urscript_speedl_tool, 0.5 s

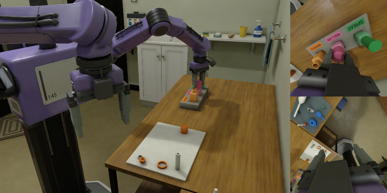R -101 266 433, 0 100 0, -89 0 -46, 94. L 278 491 1197, 0 100 0, 90 0 44, 39. Base. Camera 595, -1 43 90, 100 3 0

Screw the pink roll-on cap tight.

speedl(in_tool([0.000, 0.000, 0.000, 0.00, 0.00, 0.00]), a=5) # right
rq_move(0) # right
speedl(in_tool([0.000, 0.002, 0.001, 0.00, 0.00, 2.09]), a=5) # left
rq_move(162) # left
set_base([0.000, 0.000, 0.000])
